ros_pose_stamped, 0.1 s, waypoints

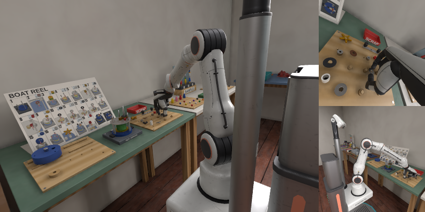R 597 -273 6, 3 -2 -100, 94 -33 4, 10, tips 24 44 154, 25 87 157, 9 63 91, -14 60 82, -31 59 75. Base. Camera -160 533 426, 66 -69 -30, -74 -67 -8
pose: {position: {x: 0.5972, y: -0.2728, z: 0.0064}, orientation: {x: 0.815, y: 0.579, z: 0.009, w: 0.017}}
gripper: {position: 0.0099}
thumb: {thumb_x: 0.0243, thumb_y: 0.0436, thumb_z: 0.1542}
index: {index_x: 0.0253, index_y: 0.0870, index_z: 0.1567}
middle: {middle_x: 0.0089, middle_y: 0.0627, middle_z: 0.0914}
ring: {ring_x: -0.0145, ring_y: 0.0595, ring_z: 0.0823}
little: {little_x: -0.0308, little_y: 0.0588, little_z: 0.0745}
base: {forward: 0.0000, left: 0.0000, turn_left: 0.000}

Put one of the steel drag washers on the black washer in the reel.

pose: {position: {x: 0.5922, y: -0.2755, z: 0.0138}, orientation: {x: 0.815, y: 0.579, z: 0.014, w: 0.018}}
gripper: {position: 0.0000}
thumb: {thumb_x: 0.0243, thumb_y: 0.0476, thumb_z: 0.1532}
index: {index_x: 0.0254, index_y: 0.0838, index_z: 0.1550}
middle: {middle_x: 0.0089, middle_y: 0.0627, middle_z: 0.0913}
ring: {ring_x: -0.0147, ring_y: 0.0599, ring_z: 0.0822}
little: {little_x: -0.0303, little_y: 0.0586, little_z: 0.0749}
base: {forward: 0.0002, left: -0.0004, turn_left: 0.000}
